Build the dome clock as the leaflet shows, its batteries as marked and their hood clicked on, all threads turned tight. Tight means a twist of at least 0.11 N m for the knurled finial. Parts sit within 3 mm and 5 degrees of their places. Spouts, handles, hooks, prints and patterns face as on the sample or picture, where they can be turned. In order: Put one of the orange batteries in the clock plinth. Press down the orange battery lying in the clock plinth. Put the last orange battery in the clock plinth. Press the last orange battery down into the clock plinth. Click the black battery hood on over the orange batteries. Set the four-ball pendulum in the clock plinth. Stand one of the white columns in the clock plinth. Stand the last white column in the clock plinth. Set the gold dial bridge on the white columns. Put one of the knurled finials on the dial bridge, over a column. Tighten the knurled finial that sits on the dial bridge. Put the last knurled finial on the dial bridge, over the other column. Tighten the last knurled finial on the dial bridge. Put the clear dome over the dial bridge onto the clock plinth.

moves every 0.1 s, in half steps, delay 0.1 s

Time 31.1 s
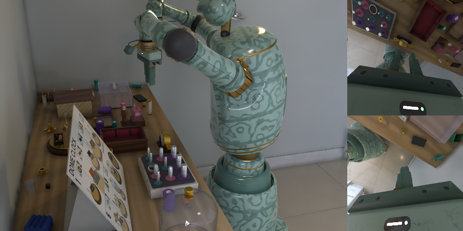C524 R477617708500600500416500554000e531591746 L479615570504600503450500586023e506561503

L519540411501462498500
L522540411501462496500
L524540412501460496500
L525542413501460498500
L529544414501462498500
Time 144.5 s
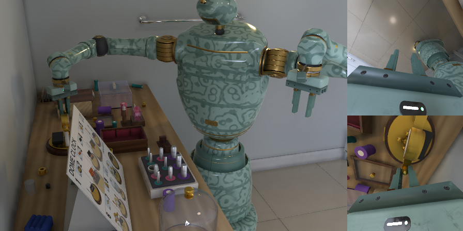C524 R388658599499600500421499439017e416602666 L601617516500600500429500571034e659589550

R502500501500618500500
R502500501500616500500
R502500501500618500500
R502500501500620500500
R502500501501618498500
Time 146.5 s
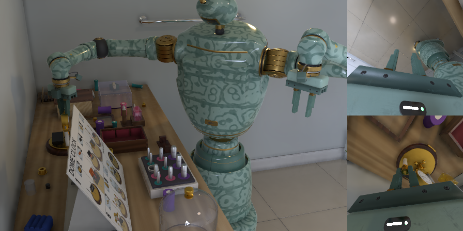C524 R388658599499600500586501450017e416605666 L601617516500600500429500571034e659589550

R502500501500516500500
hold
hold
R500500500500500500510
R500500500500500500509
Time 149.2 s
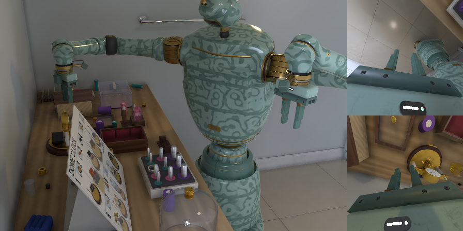C524 R389648611499600500570501429026e427603672 L587617496500600500441500581034e649589520

B527535441
B527535442
B527535443
B526534445
B525532447
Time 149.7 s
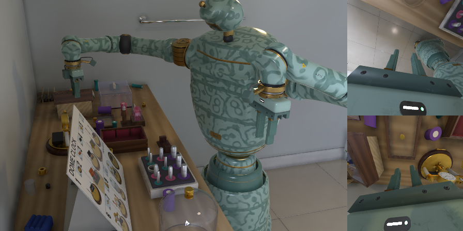C524 R394648628499600500552501414026e443603679 L560617470500600500462500592034e629589483

B523529451
B520525457
B516522464
B512517473
B509513480
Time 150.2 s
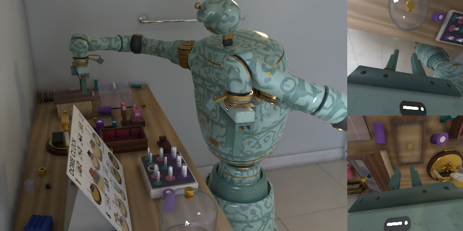C524 R400648639499600500537501407026e458603681 L538617456500600500477500597034e606589457

B505507488
hold
hold
hold
hold
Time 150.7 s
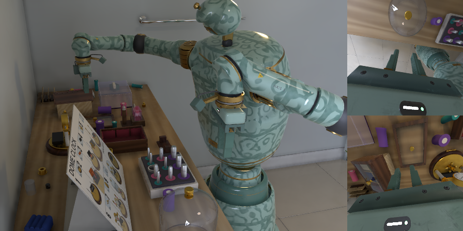C524 R401648641499600500534501406026e461603682 L534617455500600500480500598034e601589451

R510486506500496500510
R524474518500488500500
R544474535500478500500
R562484548500470500500
R569496555500466500500
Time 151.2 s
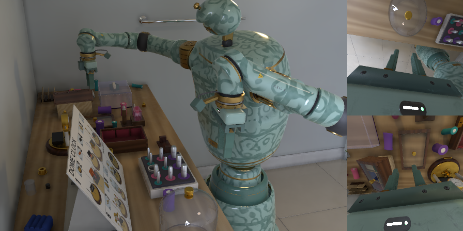C524 R408644646499600500545501411036e465601686 L534617454500600500480500598034e601589451

R573504556498464499500
R573510556500462497500
R575514557501462498500
R572518557500464500500e582490537
R572522557498464499500
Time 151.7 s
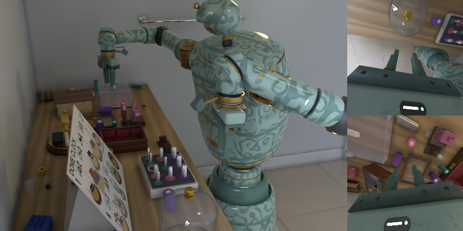C524 R427646661499600500573501431036e486597700 L534617454500600500480500598034e601589451

R572526554500464497500
R573528556501464498500
R571530556500464500500e586492514
R572534557500464500500e590496509
R572540557498464499500e587494504
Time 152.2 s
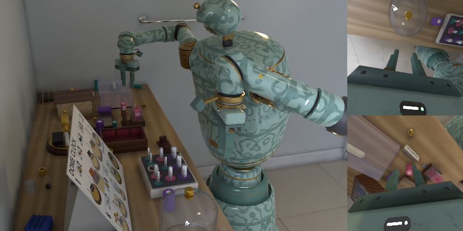C524 R444653674499600500590501456036e510594707 L534617454500600500480500598034e601589451

R572546554500466497500e581492499
R565554551501468498500e568496495
R553556543502472501500e555502495
R533550526500482500500e530508497
R516540512
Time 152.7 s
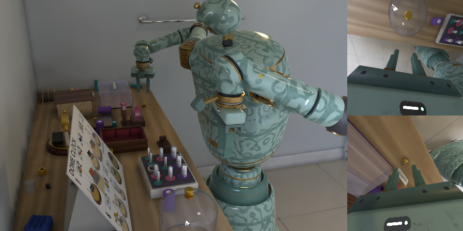C524 R463668689499600500599501488036e530594706 L534617455500600500480500598034e601588451

R503522503
hold
hold
hold
hold
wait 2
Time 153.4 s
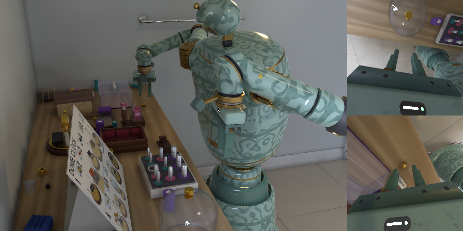C524 R464672689500600500599500489036e531595706 L534617455500600500480500598034e601589451

R495518496
R490536494
R491542495
R494538498
R498534499
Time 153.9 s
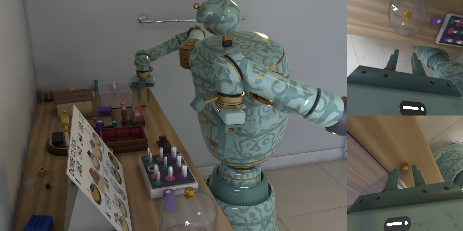C524 R462680688500600500599500489036e527598707 L533617455500600500480500598034e601589451

R500530500
R500518500
hold
hold
R502498501500500500464
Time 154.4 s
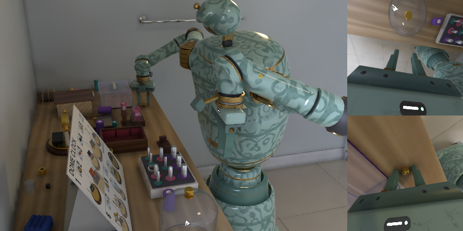C524 R462685688500600500599500489036e525600707 L534617455500600500480500598034e601589451

R502500501
hold
hold
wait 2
R500484500e506502500
R500468500
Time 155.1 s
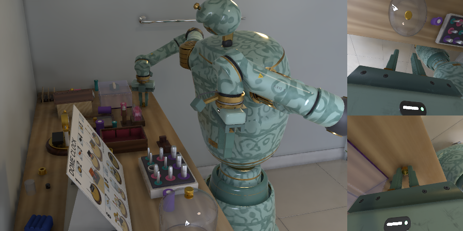C524 R462685688500600500599500489017e525600707 L534617455500600500480500598034e601589451

R500450500
R498438496500498500500
R487428475500488500500
R474424454500478500500e476478500
R463432436500468500500e453486502
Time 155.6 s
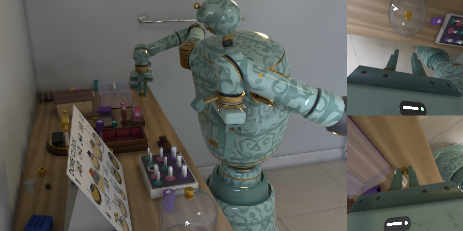C524 R460669685500600500600500494017e527595707 L534617455500600500480500598034e601589451

R458442426500464500500e438490502
R458454421498462499500e425494498
R456460419498462499500e417500494
R453464420500462500500e411504489
R455468421499462502500e415508485
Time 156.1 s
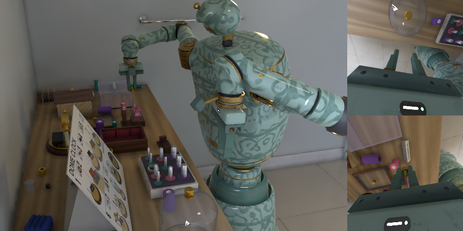C524 R450656667500600500597500524017e510592706 L534617455500600500480500598034e601589451

R456470422497462500500e415512479
R455470421497462500500
R455474421500462500500
R456476422500462500500
R456478422500462500500
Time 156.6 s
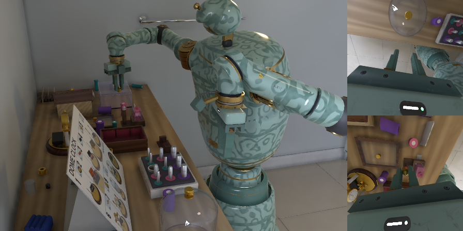C524 R437647644500600500580499560017e486595700 L534617455500600500480500598034e601589451

R456478422499462502500
R455480421499462502500
R456482422499464502500
R455484421500462500500e431512430
R456484422500462500500
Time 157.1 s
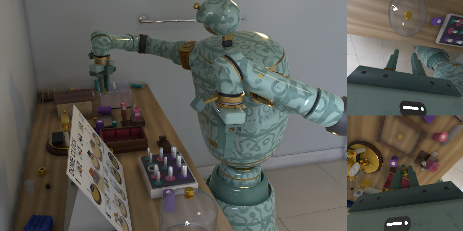C524 R426642625500600500558500582017e463603684 L534617455500600500480500598034e601589451

R456484422499462502500
R456488422499462502500
R455490424499462502500
R456492422499462502500
R456496422499464502500
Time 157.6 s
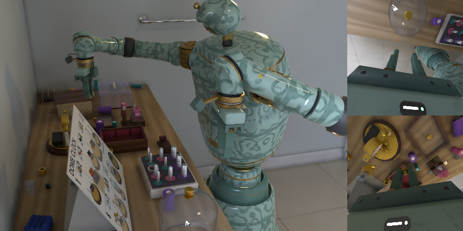C524 R412638601501600501521499598017e449603663 L533617455500600500480500598034e601589451

R455498424499464502500
R455504424499462502500
R456510422499462502500
R456520425497464503500
R460530433497466503500
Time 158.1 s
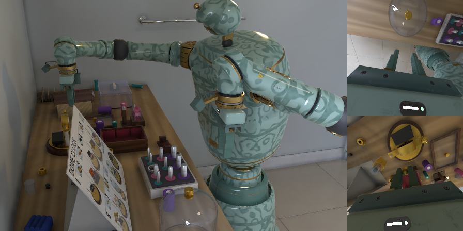C524 R400639580501600501487499599017e442599640 L534617454500600500480500598034e601589451

R474538456499478502500
R489538482
R496524499
hold
hold
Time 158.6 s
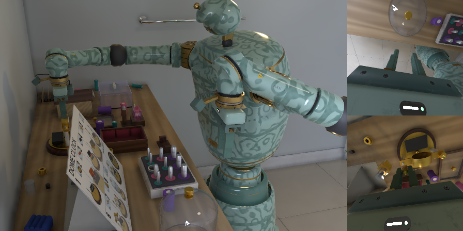C524 R395647572500600500474500597017e441602628 L533617455500600500480500598034e601589451

hold
R502500501
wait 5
R502498501
R502498501500498500500
hold
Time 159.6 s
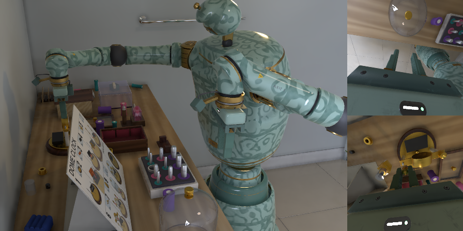C524 R396647572500600500474500597017e441602628 L534617454500600500480500598034e601589451

hold
R500510497
R498520493499498502500
R499524492
R500520494500498503500
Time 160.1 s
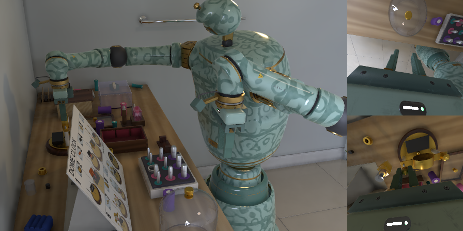C524 R395650571499600500472500596017e441603628 L534617454500600500480500598034e601589451

R500516497
R501514498
R506512500
R507512501
hold
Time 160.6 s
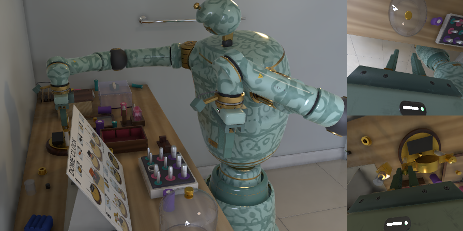C524 R396654570498600500472499596017e441606627 L533617454500600500480500598034e601589451

R500502500
R500504500
R500502503
R500500503
R502502501
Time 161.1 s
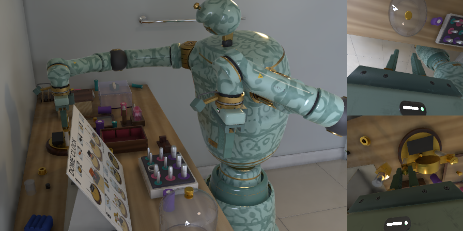C524 R396656571498600500472499596017e441607627 L533617454500600500480500598034e601589451

R503502500
hold
hold
R502504501
R502508501500506500500
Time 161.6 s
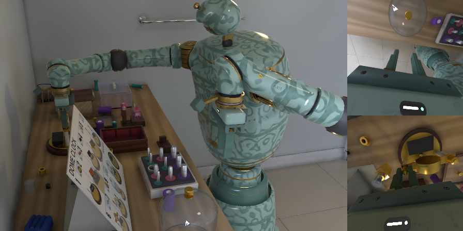C524 R396656570498600500472499596017e441607628 L533617454500600500480500598034e601589451

R502506501500542500500
R500504503500582500500
R500504503500602500500
R500504503500606500500
R500504503500606500500e500504503
